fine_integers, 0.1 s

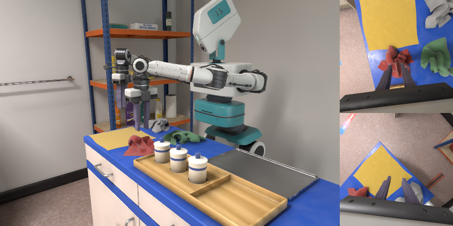R 548 -208 138, 6 -1 -100, -81 -59 -5, 40. L 599 67 99, 0 -6 -100, -100 1 0, 31. Base. Camera 1114 934 404, -59 -77 -24, -79 61 -1
54754,-20802,13833,-27751,14192,-915,3974,59921,6749,9915,21796,-22035,617,3088,0,0,0

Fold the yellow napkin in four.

56098,-21195,12933,-26648,16228,-807,3974,60002,4594,9711,21566,-21798,947,3488,7,-1,-1
